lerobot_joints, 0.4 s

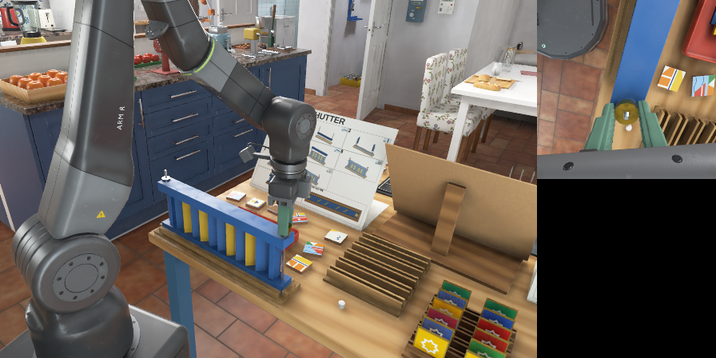R joints 23 26 103 0 51 60, 400 -213 977, 0 0 -100, 99 12 0, 26. Torso joints 479. Base. Camera -245 -451 1429, 82 35 -45, 41 -91 3
{"j1.pos": 22.6, "j2.pos": 26.4, "j3.pos": 102.6, "j4.pos": -0.2, "j5.pos": 51.1, "j6.pos": 60.5, "grip.pos": 23, "t1.pos": 479.0, "forward.pos": 0.0, "left.pos": 0.0, "turn_left.pos": 0.0}

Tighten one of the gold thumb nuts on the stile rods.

{"j1.pos": 22.7, "j2.pos": 26.5, "j3.pos": 102.4, "j4.pos": 0.0, "j5.pos": 51.4, "j6.pos": 115.1, "grip.pos": 0, "t1.pos": 479.1, "forward.pos": 0.0, "left.pos": 0.0, "turn_left.pos": 0.0}
